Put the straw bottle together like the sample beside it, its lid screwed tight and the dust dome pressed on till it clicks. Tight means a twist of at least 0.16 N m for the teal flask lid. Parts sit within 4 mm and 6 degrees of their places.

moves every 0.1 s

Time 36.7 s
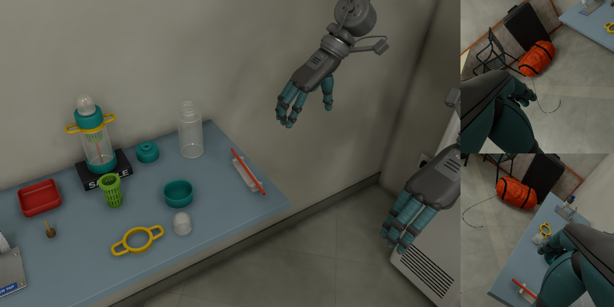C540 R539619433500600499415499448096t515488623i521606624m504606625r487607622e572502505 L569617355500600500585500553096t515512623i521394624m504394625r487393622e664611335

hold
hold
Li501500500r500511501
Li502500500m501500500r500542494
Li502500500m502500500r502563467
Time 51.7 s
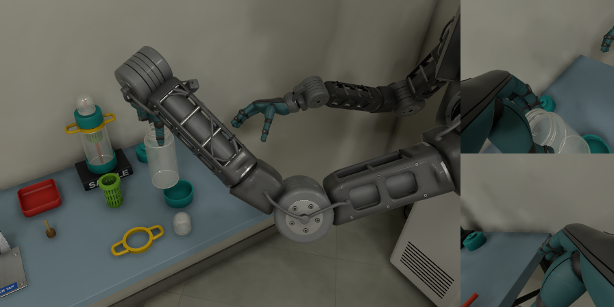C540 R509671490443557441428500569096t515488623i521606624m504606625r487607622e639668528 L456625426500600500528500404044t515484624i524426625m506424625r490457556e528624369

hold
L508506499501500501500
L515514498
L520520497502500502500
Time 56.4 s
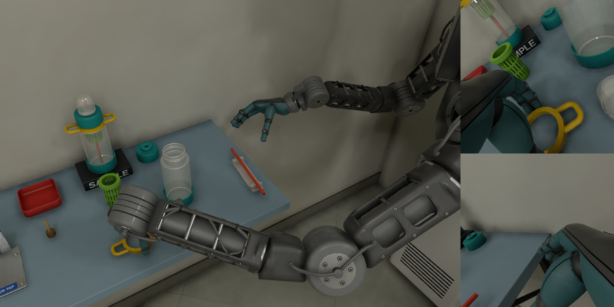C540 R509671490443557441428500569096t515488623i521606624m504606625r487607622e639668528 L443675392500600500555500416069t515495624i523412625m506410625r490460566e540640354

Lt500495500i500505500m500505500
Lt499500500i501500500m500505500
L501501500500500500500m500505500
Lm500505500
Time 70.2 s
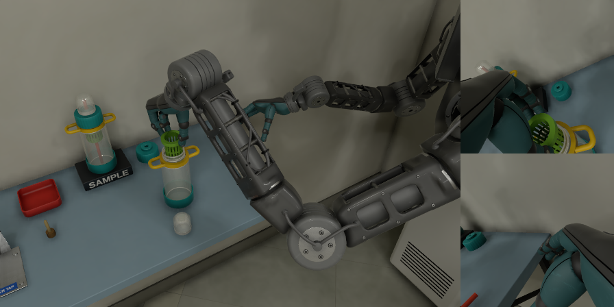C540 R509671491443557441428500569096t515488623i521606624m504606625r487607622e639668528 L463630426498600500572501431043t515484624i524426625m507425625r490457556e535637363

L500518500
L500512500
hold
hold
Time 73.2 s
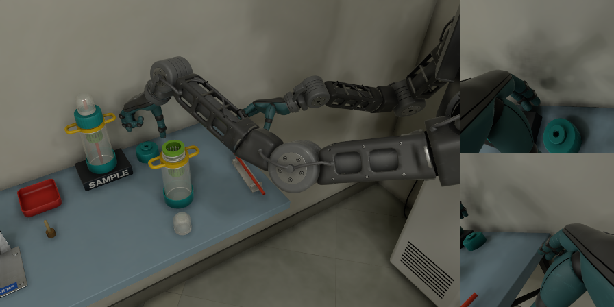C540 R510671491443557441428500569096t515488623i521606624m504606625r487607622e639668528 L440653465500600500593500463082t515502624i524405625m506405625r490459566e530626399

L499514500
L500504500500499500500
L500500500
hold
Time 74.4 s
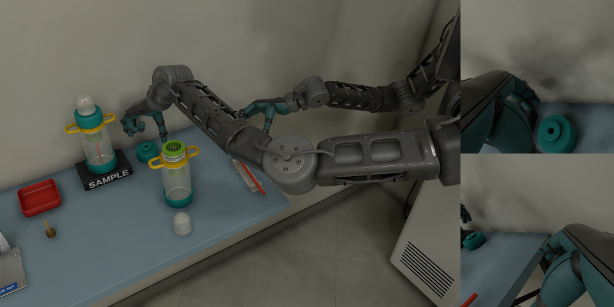C540 R510671491443557441428500569096t515488623i521606624m504606625r487607622e640668528 L440657466499600500593501464082t515502624i524405625m506405625r490459566e526619391

L500501499500500499500e494483492
Le495482493
L500500500e495482495
L500500499e496482494
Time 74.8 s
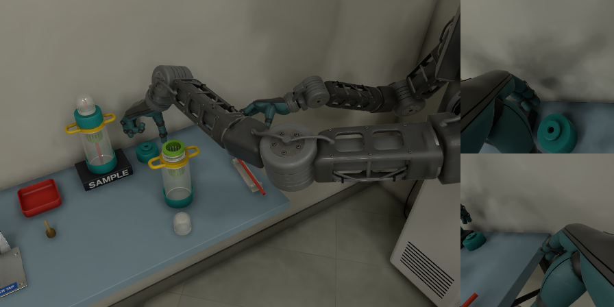C540 R509671491443557441428500569096t515488623i521606624m504606625r487607622e640668528 L439657465499600500593500464082t515502624i524405625m506405625r490459566e524612388

L500501499e497481494
Le497480497
L500501499e497481499
L500501499500500499500e499480499
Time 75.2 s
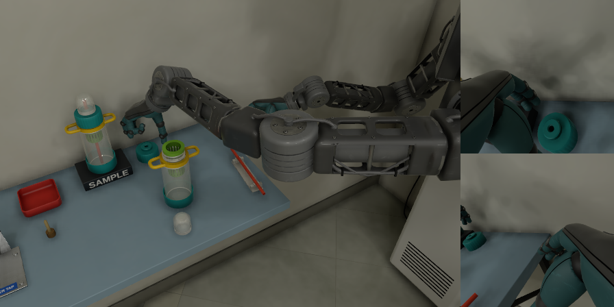C540 R509671491443557441428500569096t515488623i521606624m504606625r487607622e640668528 L439657465499600500593501464082t515502624i524405625m506405625r490459566e522603387

Le499481501
Le500483502
hold
L500500500
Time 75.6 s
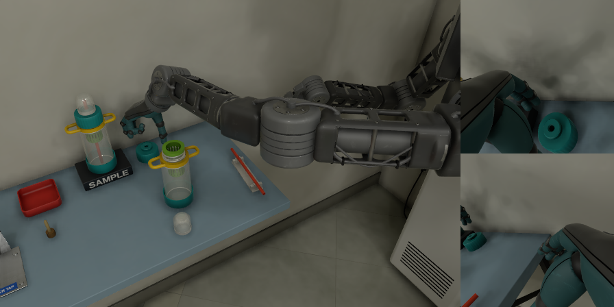C540 R509671491443557441428500569096t515488623i521606624m504606625r487607622e640668528 L439657465500600500593500464082t515502624i524405625m506405625r490459566e522597387

hold
hold
hold
L495506504
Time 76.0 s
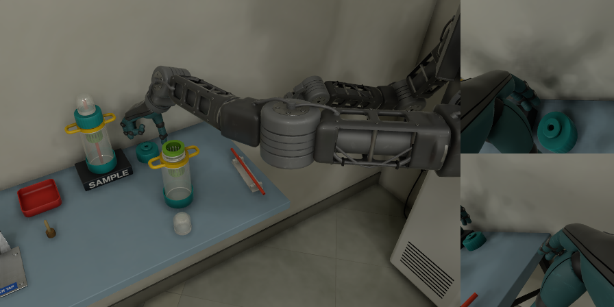C540 R509671491443557441428500569096t515488623i521606624m504606625r487607622e640668528 L439657465500600500593500464082t515502624i524405625m506405625r490459566e522597387

L492513508t500495500i500505500m500505500
L493522508500499500500
L495526505t500495500i500505500m500505500
L497525501t500495500i500505500m500505500
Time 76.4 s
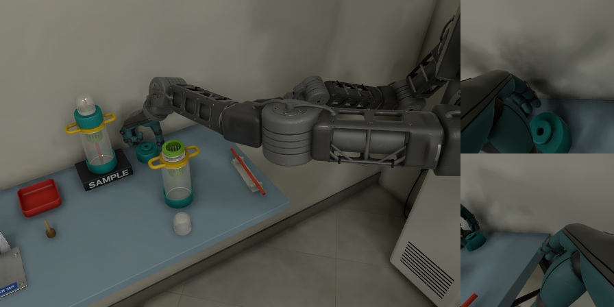C540 R509671491443557441428500569096t515488623i521606624m504606625r487607622e640668528 L437665468500600500594500465072t515497624i524410625m506409625r490459566e523603395

L499519500t500495500i500505500m500505500
L500511500t500495500i500505500m500505500
Lt500496500i500505500m500505500
Lt500496500i500505500m500505500
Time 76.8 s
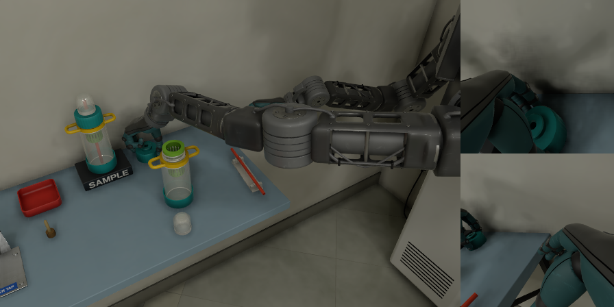C540 R509671491443557441428500569096t515488623i521606624m504606625r487607622e640668528 L437671468500600500594500465061t515492624i524416625m506416626r490459566e524605397

Lt500496500i500505500m500505500
Li500502500m500502499
Lt501484499i499506500m500506499r500500498
Lt502473496i499512499m500511497r500500497
Lt502470495i499514498m500514497
Lt502470494i499516497m500516496r500500497
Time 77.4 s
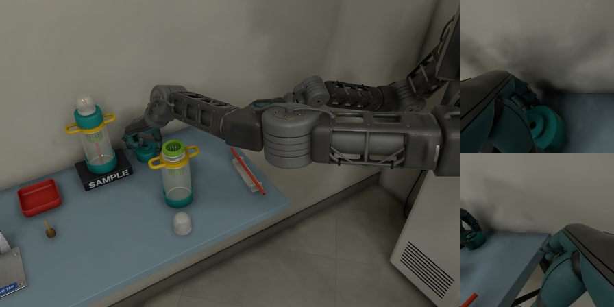C540 R509671491443557441428500569096t515488623i521606624m504606625r487607622e640668528 L437671468500600500594500465055t515489624i524419625m506418625r490459563e524605396

Lr500500497
Li498516498
Lr500499497
hold
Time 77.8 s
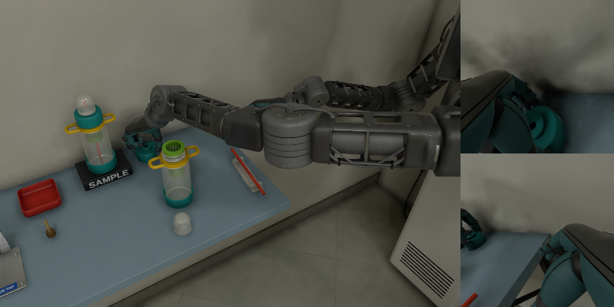C540 R509671491443557441428500569096t515488623i521606624m504606625r487607622e640668528 L437671468500600500594500465055t515489624i524419625m507418625r490459560e524605396

hold
R498493498499498501500t500505501i500495501m500495500r500495500 L500490500500502500500r500499498
R495487494498497502500 L500479500500504500500
R489483489497496503500t500505501i500494501m500495500r500495500 L500467499501509500500
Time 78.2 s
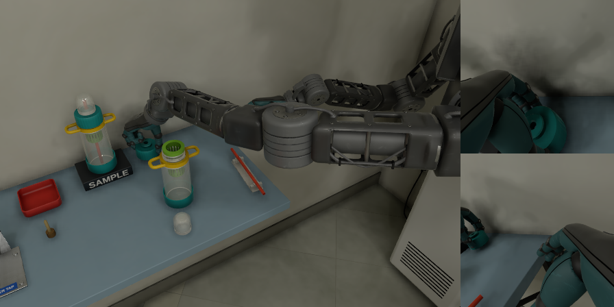C540 R509669490444556439426500568095t515492624i521601625m504602625r488602622e638667528 L437667468500600500593500462055t515489624i524419625m507418625r490458557e524604395

R484483483496495503500i500499500m500499500r500496500 L501460497500514500500
R480484477496494503500t500508502i500496501m500498500 L502457494500517500500e496481481
R478486474497494503500t500502500i500499500m500497500 L504458493500518499500e498482482
R477488473497495503500t500506501i500497501m500498500 L506461490500518499500e498487481
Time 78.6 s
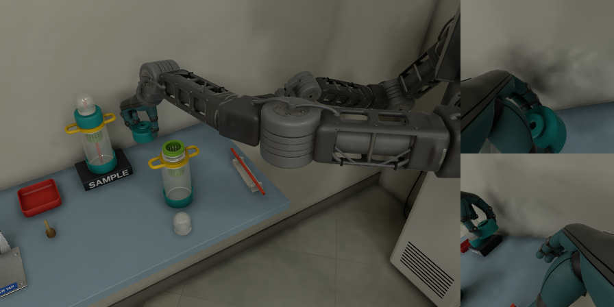C540 R501662480447550432421500561086t515498625i521597626m504600625r488599622e629667526 L438649466500600500582500442055t515489624i524419625m507418625r490457557e522597387

R477489472497496503500t500512501i500494501m500497500 L507463489500518499500e500490481
R476492471496496502500t500501500i500499500m500499500 L509468485500518499500e500490480
R476492471497496502500t500503500i500498500m500497500e471491493 L511470483500518499500
R476493472497496502500t500491498i500504499m500501500e471487498 L513473479500518500500
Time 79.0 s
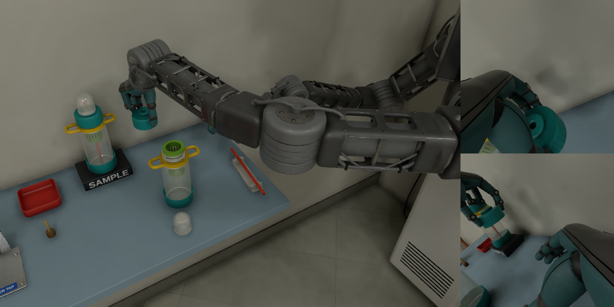C540 R491658467450545426417500556078t515503626i521595626m504597625r488599622e617664521 L442635460500600500563500423055t515489624i524419625m507418625r490457557e522592379

R476493473497496502500m500501500e473487493 L515475477501518500500
R476495472497496502500e474490485 L517480472500518499500
R476496470497496502500e475491482 L520483468500518499500
R476496471497496502500t500499500e476489481 L523487463500517499500
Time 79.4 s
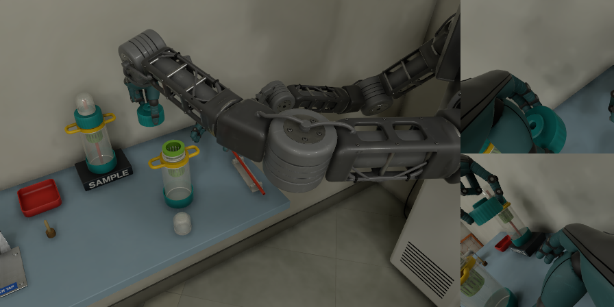C540 R481655455453540421414500551087t515496624i521597626m504598625r488599622e606659516 L449626449499600500541500409055t515489624i524419625m507418625r490457557e523591366

R476497472497496502500e476488481 L526492460500516499500
R479498475498497502500e478487484 L526497459500513499500
R482499479498498501500e481486490 L525501462500510499500
R486500485498498501500e484487495 L520502470500506499500
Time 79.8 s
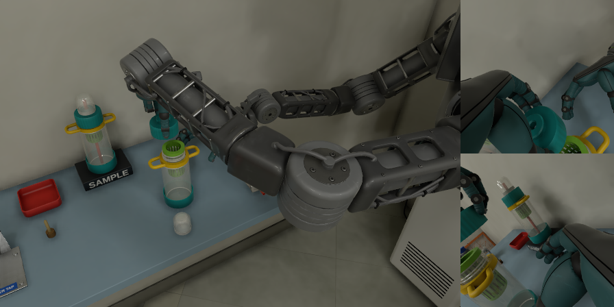C540 R472654443457536417411500546087t515496624i521597626m504598625r488599622e597653510 L460623432499600501522501402055t515489624i524419625m507418625r490457557e528592348

R490500490e488489497 L514502479
R495500495 L507501490500501499500
L502501497
hold
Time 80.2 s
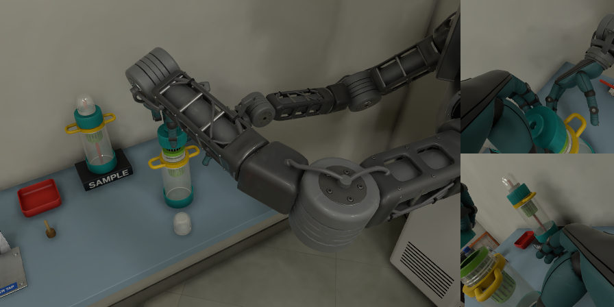C540 R470653440457534416411500545087t515496624i521597626m504598625r488599622e594650508 L463624426500600501519501402055t515489624i524419625m507418625r490457557e531593342

hold
hold
hold
R496502492e494495498 L499508500
R493503484e489490494 L499515501
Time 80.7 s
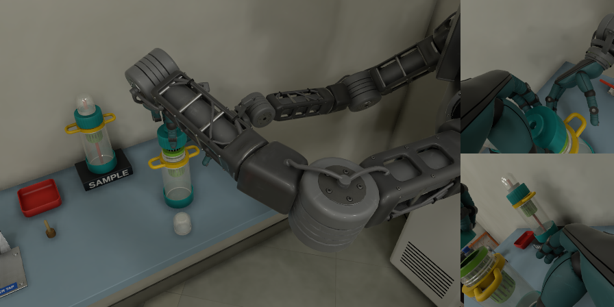C540 R469654439457534416411500545087t515496624i521597626m504598625r488599622e593650508 L463625426500600500519500402055t515489624i524419625m507418625r490457557e531593342

R489504477e485486489 L499519501
R488507475t500506500i500496500m500495500r500495500e484484485 L499517501
R487509474e483483481 L499513500
R487509475t500505500i500497500m500495500r500495500e484482479 L500507500
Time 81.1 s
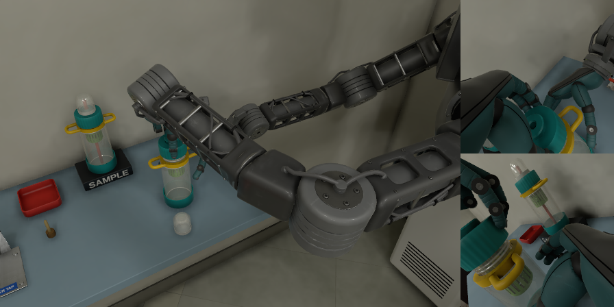C540 R464657429457534416411500545079t515500624i521594626m504594625r488595622e586643502 L463632427500600500519500402055t515489624i524419625m507418625r490457557e531596342

R489508479t500505500i500497500m500495500r500495500e487484481 L500503500
R492506485t500506500i500497500m500495500r500495500e491488485
R496504493i500497500m500495500r500495500
R499501498t500505500i500497500m500495500r500495500
